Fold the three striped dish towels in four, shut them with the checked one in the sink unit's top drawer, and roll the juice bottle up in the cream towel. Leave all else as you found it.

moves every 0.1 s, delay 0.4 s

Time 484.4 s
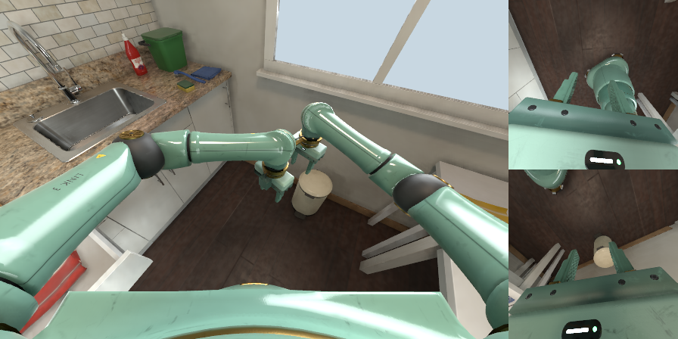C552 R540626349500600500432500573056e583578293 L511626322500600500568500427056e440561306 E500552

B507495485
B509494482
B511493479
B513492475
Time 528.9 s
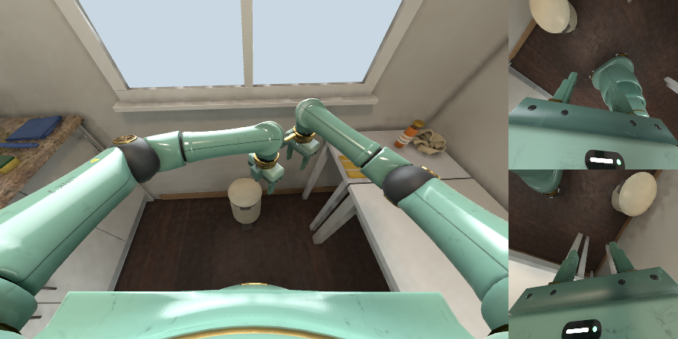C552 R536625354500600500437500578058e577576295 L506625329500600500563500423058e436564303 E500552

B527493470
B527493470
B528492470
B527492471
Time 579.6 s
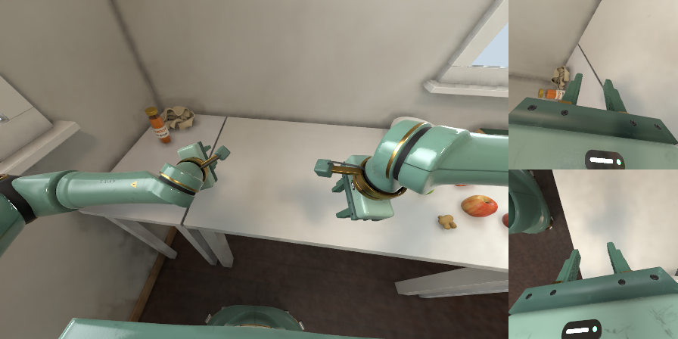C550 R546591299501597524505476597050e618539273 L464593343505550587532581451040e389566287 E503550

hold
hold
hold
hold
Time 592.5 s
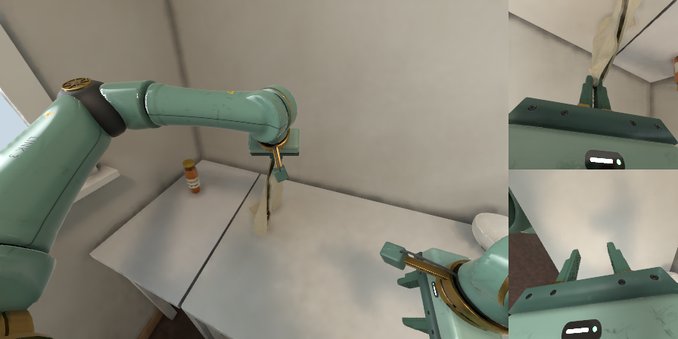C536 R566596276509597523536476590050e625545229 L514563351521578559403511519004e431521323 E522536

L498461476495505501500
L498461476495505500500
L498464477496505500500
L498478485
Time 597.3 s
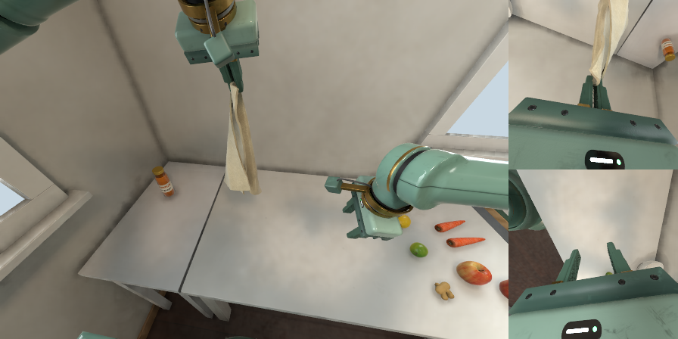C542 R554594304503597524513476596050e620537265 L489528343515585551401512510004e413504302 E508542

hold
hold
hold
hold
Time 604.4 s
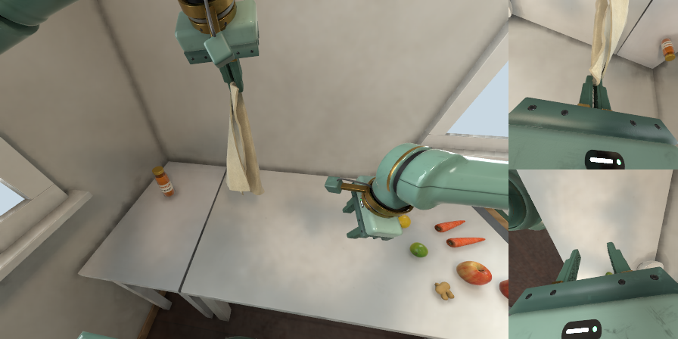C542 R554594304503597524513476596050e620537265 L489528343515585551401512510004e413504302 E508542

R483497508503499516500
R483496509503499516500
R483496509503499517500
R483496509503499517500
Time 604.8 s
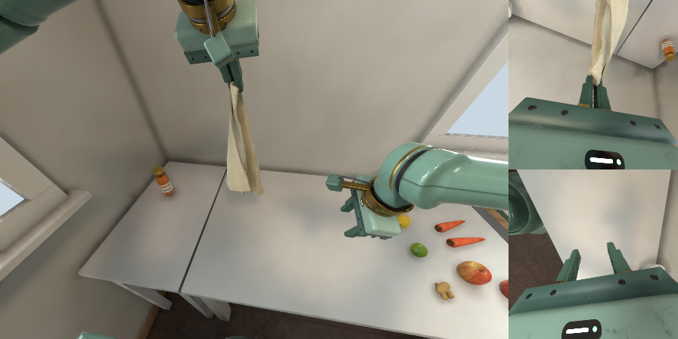C542 R552594305497597525515476596050e621538264 L489528343515585551401512510004e413504302 E508542

R483496508503499517500
R484495508503499517500
R484495509504499517500
R483495509504499517497
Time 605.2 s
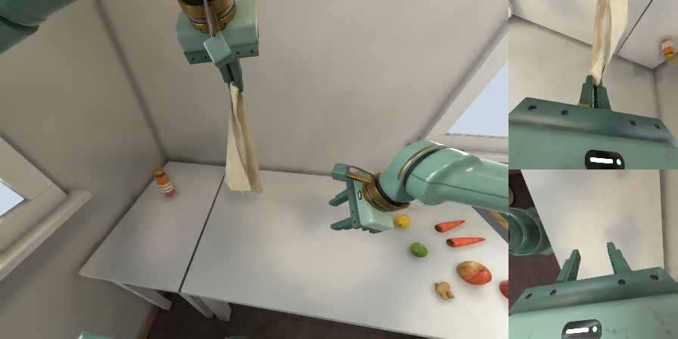C542 R545592309473592529519476595050e623544260 L489528343515585551401512510004e413504302 E508542

R482495509503499517500
R480494510502499517500
R476493510501498517500
R474493511499498517500
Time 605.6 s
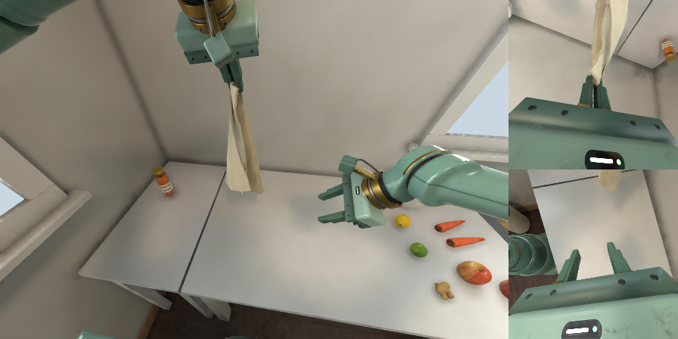C542 R538590313452582532523476594050e625549256 L489528343515585551401512510004e413504302 E508542

R472493512497498517500
R470492512497497517500
R469491512497497517500
R469492512497497517500
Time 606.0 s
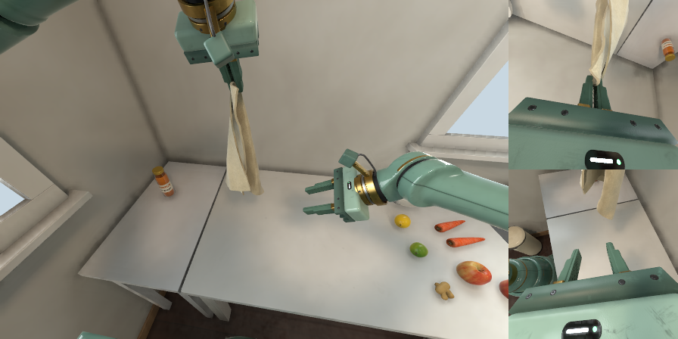C542 R529588317433567532527481594047e624554256 L489528343515585551401512510004e413504302 E508542

R469492512497498517500
R472492511497498516500
R483495507499499510500
R494498502500500504500
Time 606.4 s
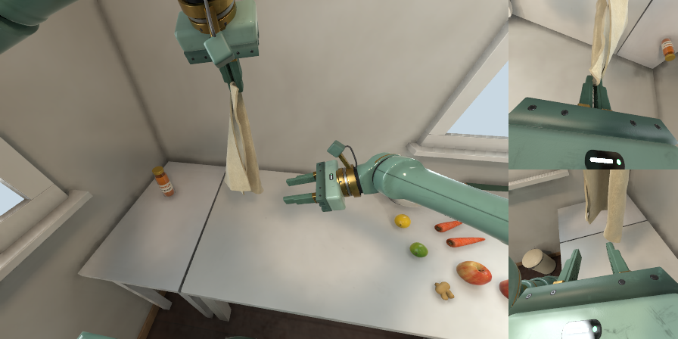C542 R516584323417550526526492596047e619561262 L489528343515585551401512509004e413504302 E508542

R499499499500500501500
hold
hold
hold
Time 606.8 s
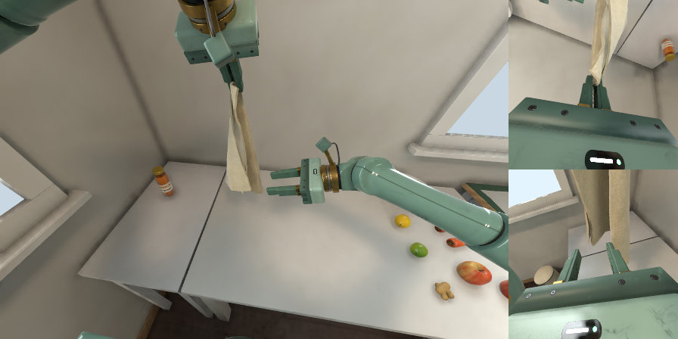C542 R507582327409534523524500597047e612570267 L489528343515585551401512510004e413504302 E508542

hold
hold
hold
hold
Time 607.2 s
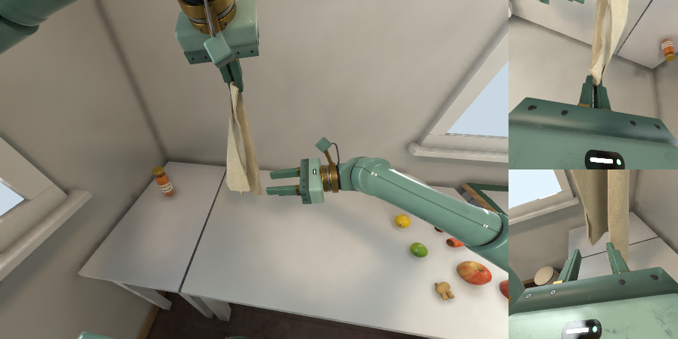C542 R506582327409534523524500597047e611570267 L489528343515585551401512510004e413504302 E508542

hold
hold
hold
hold
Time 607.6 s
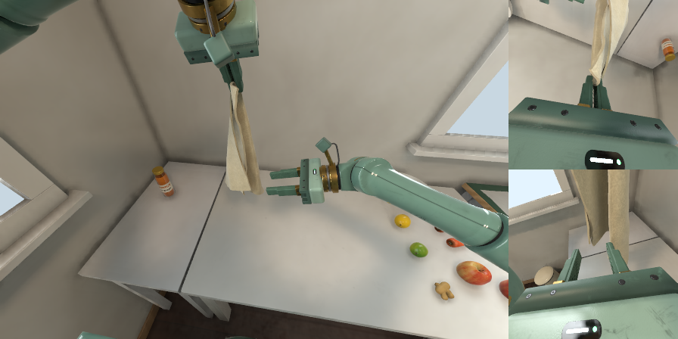C542 R507582327409534523524500597047e611570267 L489528343515585551401512510004e413504302 E508542

hold
hold
hold
R492501495
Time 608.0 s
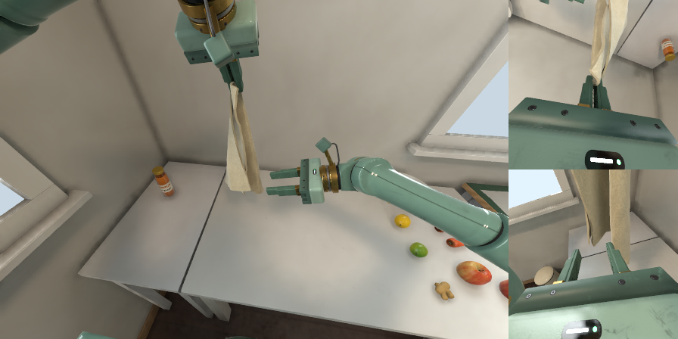C542 R507582327409534523524500597047e611570267 L489528343515585551401512510004e413504302 E508542

R483502491
R480503490
R481503492e493498508
R483504495
R484504498
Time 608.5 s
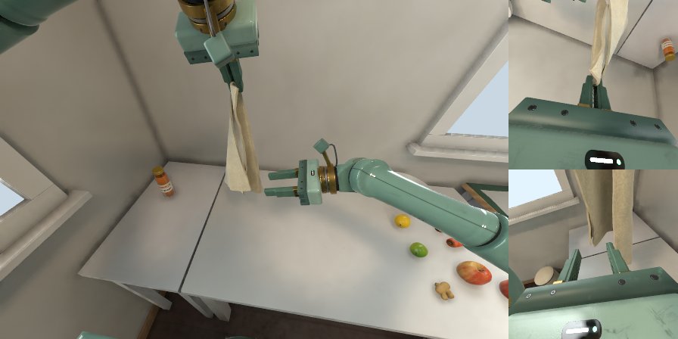C542 R505582326409534523524500597047e611570267 L489528343515585551401512510004e413504302 E508542

R484505500
R486505502
R491503502
hold
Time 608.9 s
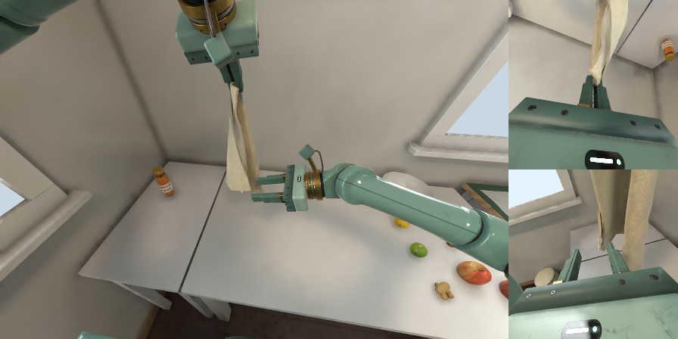C542 R497584323409534523524500597047e608570271 L489528343515585551401512510004e413504302 E508542

hold
hold
hold
hold
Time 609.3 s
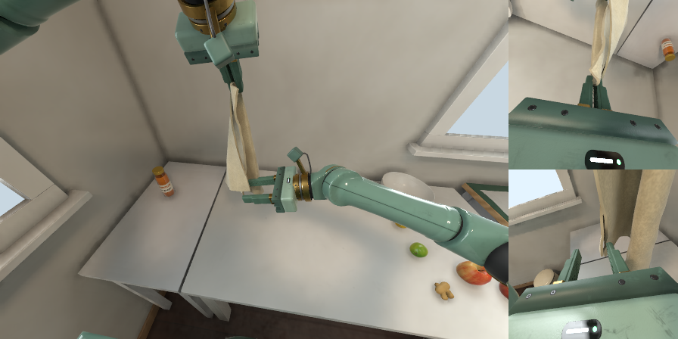C542 R491586324409534522524500597047e604572274 L489528343515585551401512510004e413504302 E508542

R501499499
hold
hold
hold
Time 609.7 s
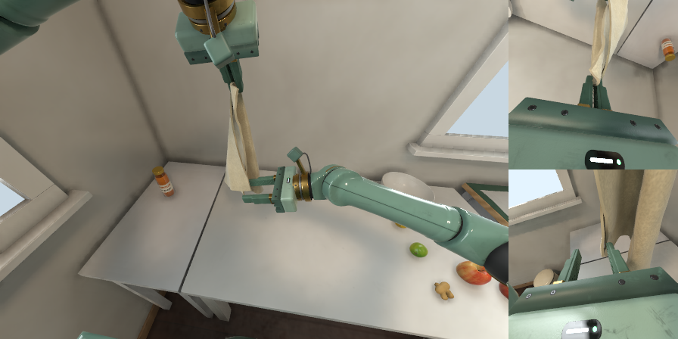C542 R491586324409534523524500597047e604572274 L489528343515585551401512510004e413504302 E508542

hold
hold
hold
hold
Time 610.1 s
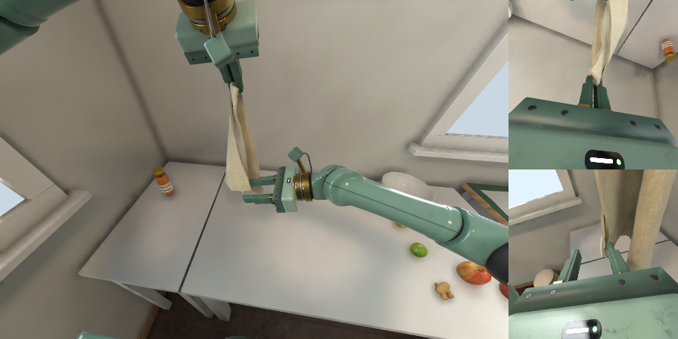C542 R492586324409534523524500597047e604572274 L489528343515585551401512510004e413504302 E508542

hold
hold
hold
hold
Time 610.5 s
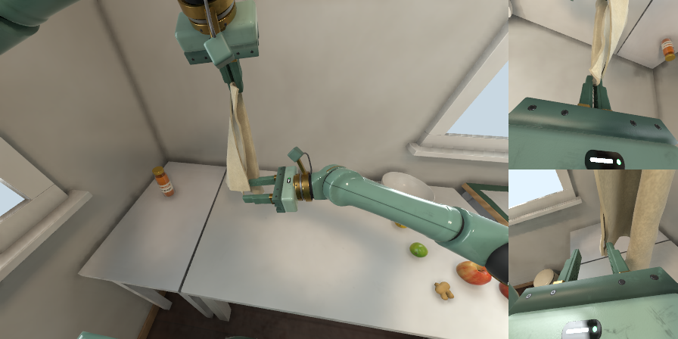C542 R492586324409534523524500597047e604572274 L489528343515585551401512510004e413504302 E508542

R496502500
R493504500500500500488
R495503499
R498500498500500500490
R499499497
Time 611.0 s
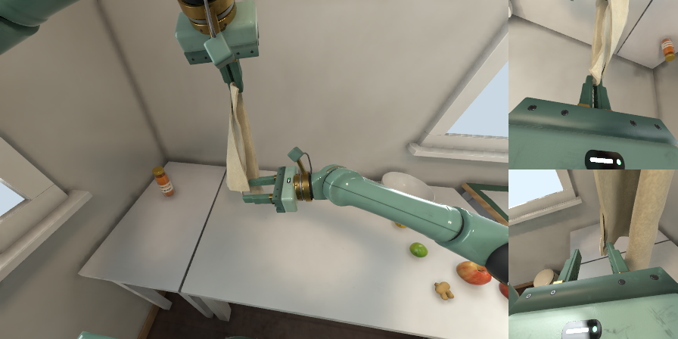C542 R492586324409534523524500597047e604572274 L489528343515585551401512510004e413504302 E508542

R499499497
hold
hold
R500500499
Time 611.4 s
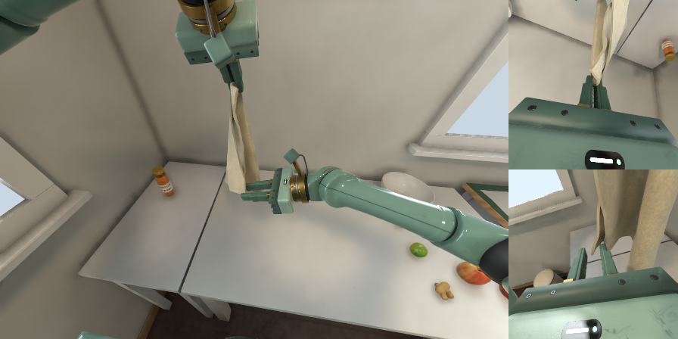C542 R490587323409534523524500597025e603573274 L489528343515585551401512510004e413504302 E508542

hold
hold
hold
hold
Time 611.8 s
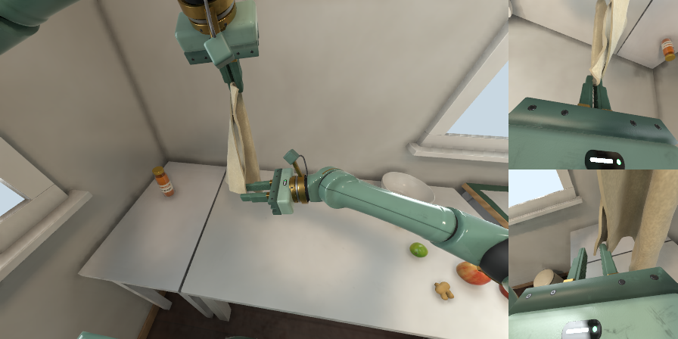C542 R490587323409534523524500597025e603573274 L489528343515585551401512510004e413504302 E508542

hold
hold
hold
R497500500500500500497
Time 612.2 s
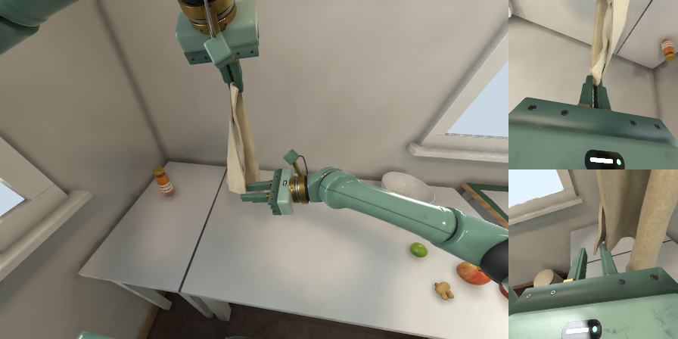C542 R490587323409534523524500597025e603573274 L489528343515585551401512510004e413504302 E508542

R494500501
R493501502500500500497
R494501502500500500488
R496500501
R498499501501500500495
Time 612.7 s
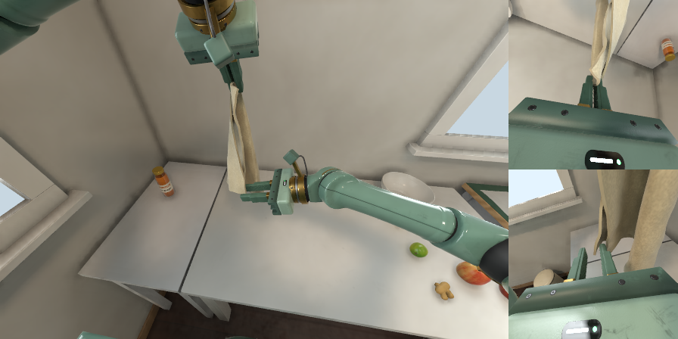C542 R489587323409534522524500597021e602573275 L489528343515585551401512510004e413504302 E508542

R499499501
R499500501
hold
hold
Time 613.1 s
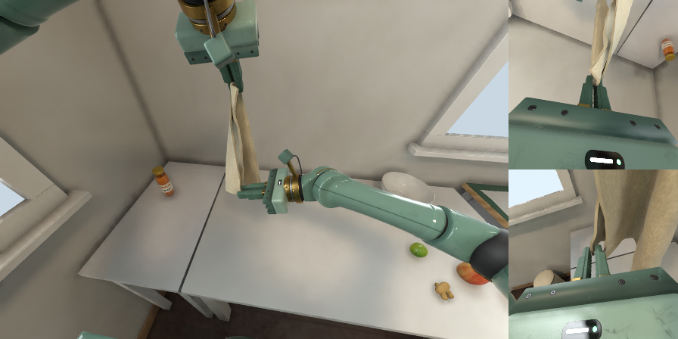C542 R487587324409534522524500597009e600573276 L489528343515585551401512510004e413504302 E508542

hold
hold
hold
hold
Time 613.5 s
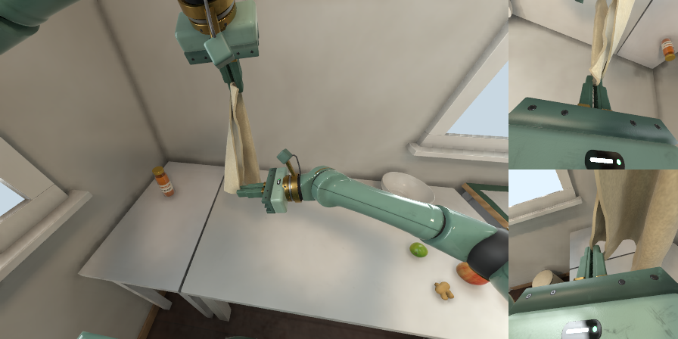C542 R486587324409534523524500597003e600573276 L489528343515585551401512510004e413504302 E508542

hold
hold
hold
hold
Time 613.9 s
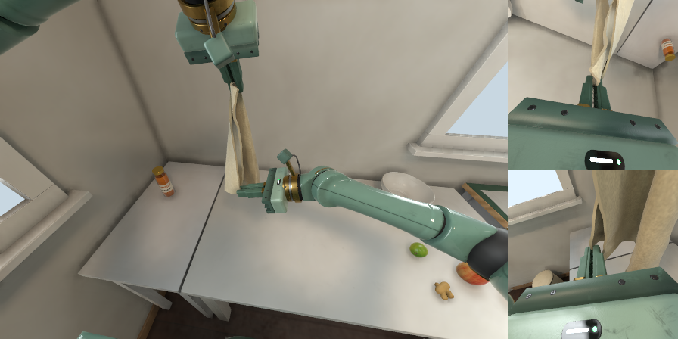C542 R486587324409534523524500597003e600573276 L489528343515585551401512510004e413504302 E508542

hold
hold
hold
hold
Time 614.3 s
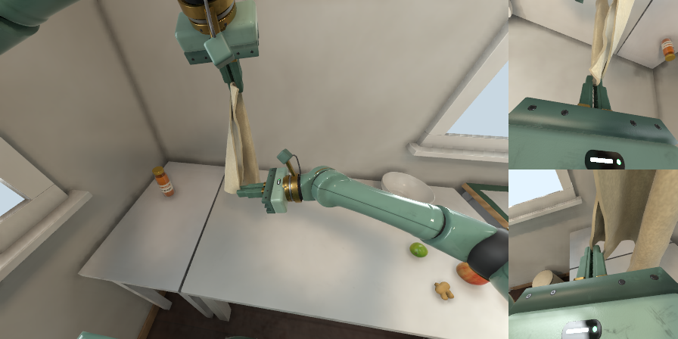C542 R486587324409534523524500597003e600573276 L489528343515585551401512510004e413504302 E508542

hold
hold
hold
R503499500500501498500 L499500500498494496500
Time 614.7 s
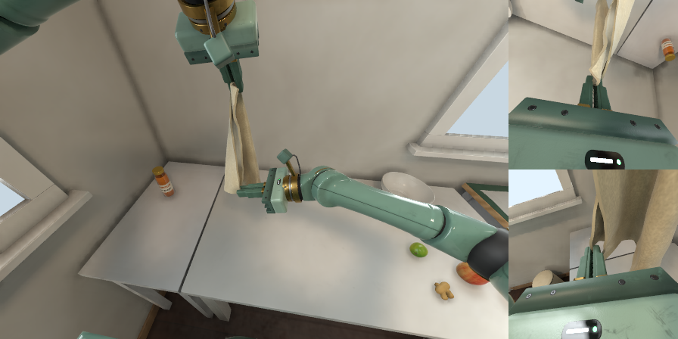C542 R486587324409534523524500597003e600573276 L489528343515585551401512510004e413504302 E508542

R506499500501502497500 L498501501497488492500
R507499501502502497500 L498502501497486491500
R507500501502501497500 L498502501497486491500
R508500501502501497500 L498501501497485491500
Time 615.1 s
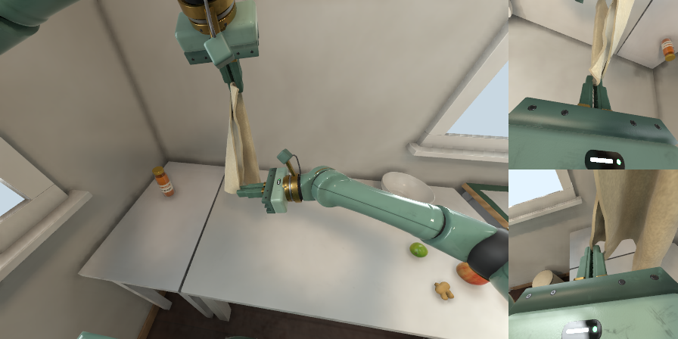C542 R486587324409534523524500597003e600573276 L489528343515585551401512509004e413504302 E508542

R508500500502502497500 L497501501497485491500
R508499500503502497500 L498502501496485491500
R507499501502501497500 L498502501496486491500
R508500502502501497500 L497502502497486491500
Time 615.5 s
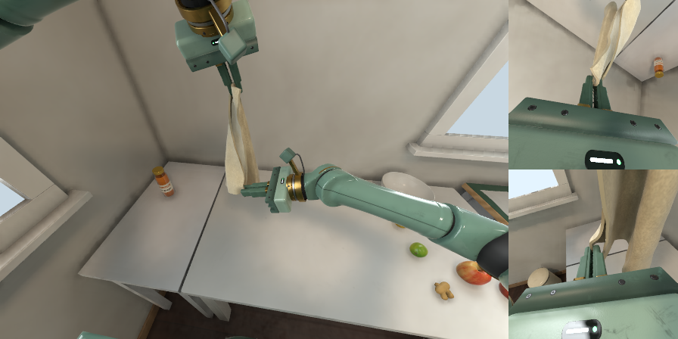C542 R489587325411537526526496596003e602571276 L488529343516585550404525487004e412503301 E508542

R509500502502502496500 L497503502497486492500
R509499501503502496500 L497503502496485492500
R510499502503502496500 L498503502496485491500
R510500502502502495500 L497503502497486491500
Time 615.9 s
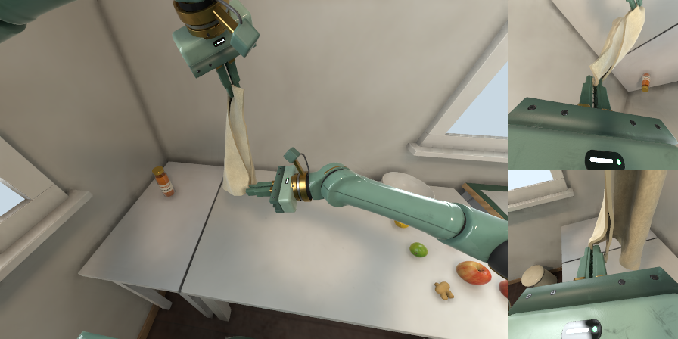C542 R493587325413540529528492596003e604570275 L487530344517586549414536465004e411502301 E508542

R510500502502502495500 L497504502497486492500
R509499502502502496500 L497504502496485492500
R510499502503502496500 L497504502496485491500
R511499502502502495500 L497504502497485491500
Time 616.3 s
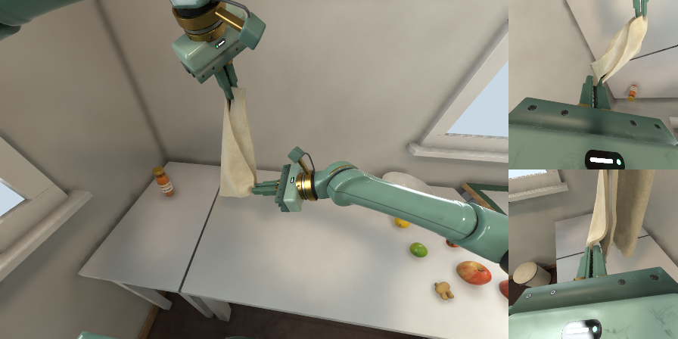C542 R497587326417544533530486594003e606568274 L486532346517586548429544446004e409502300 E508542

R510499502502502494500 L497505502497485492500
R510499502502502495500 L498505502496485492500
R511499503502502495500 L498505502496486492500
R512498503502502494500 L497505502496486492500
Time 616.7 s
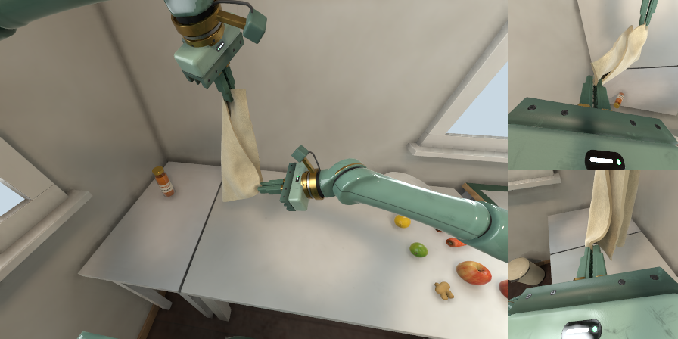C542 R501587327420548537532482593003e608566273 L485533346518587547446548431004e408502299 E508542

R511498503502502494500 L497505502496486492500
R510498502502502495500 L497505502497485492500
R511498503502502495500 L497506502497485492500
R512498503501502494500 L498506502496485492500
